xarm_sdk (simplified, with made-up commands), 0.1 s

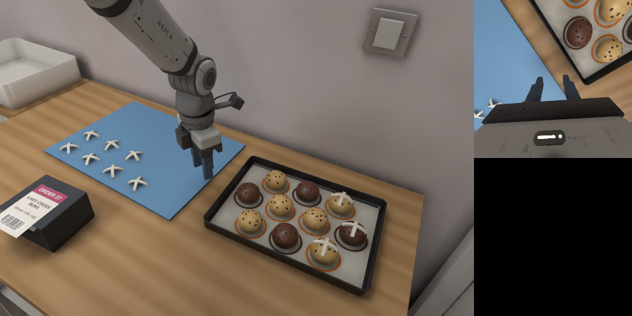R 627 -35 84, 4 -4 -100, -47 -88 1, 40. Base. Camera 182 -363 558, 68 37 -63, 50 -86 4
arm.set_servo_cartesian([627.3, -35.4, 83.7, 179.3, -3.0, -28.2])
arm.set_gripper_position(308)
base.move(0.0, 0.0, 0.0)

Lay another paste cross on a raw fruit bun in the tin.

arm.set_servo_cartesian([603.2, 18.1, 84.4, 179.3, -2.0, -25.7])
base.move(-0.1, 0.0, 0.0)
